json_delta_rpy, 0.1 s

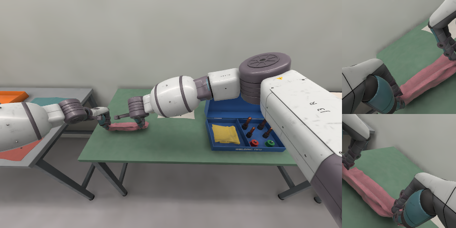R 719 183 65, 0 0 -100, 98 21 0, 0, tips 21 47 154, 33 62 155, 6 60 154. L 703 376 67, 1 0 -100, -100 4 -1, 0, tips 20 -47 154, 25 -65 155, 6 -61 154. Base. Head 0 44. Camera 198 0 647, 72 0 -69, 0 -100 0

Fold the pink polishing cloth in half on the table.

{"right": {"position": {"x": -5.7, "y": -0.1, "z": -4.9}}, "left": {"position": {"x": -5.6, "y": 0.0, "z": -4.7}}}
